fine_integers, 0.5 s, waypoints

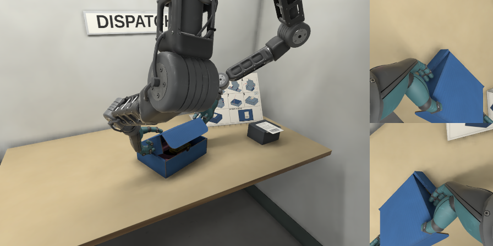R 246 -124 147, 6 92 -38, 21 -38 -90, 58, tips 16 11 125, 24 86 125, 6 82 125, -10 41 60. L 285 103 148, -25 -89 -38, -33 -29 90, 66, tips 15 -6 124, 24 -88 125, 7 -87 125, -10 -40 66. Base. Camera -234 652 577, 51 -74 -43, -82 -57 0
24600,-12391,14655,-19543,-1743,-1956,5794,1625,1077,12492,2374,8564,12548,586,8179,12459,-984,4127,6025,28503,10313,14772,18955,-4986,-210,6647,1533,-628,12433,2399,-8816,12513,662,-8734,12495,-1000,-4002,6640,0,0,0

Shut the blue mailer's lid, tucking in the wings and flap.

24435,-13086,15350,-19586,-1619,-1918,5978,1527,818,12489,2364,8449,12544,587,8470,12538,-980,4082,6327,28519,10212,14777,18964,-4967,-243,6625,1538,-602,12432,2380,-8601,12613,672,-8750,12486,-999,-4002,6650,-1,9,-1
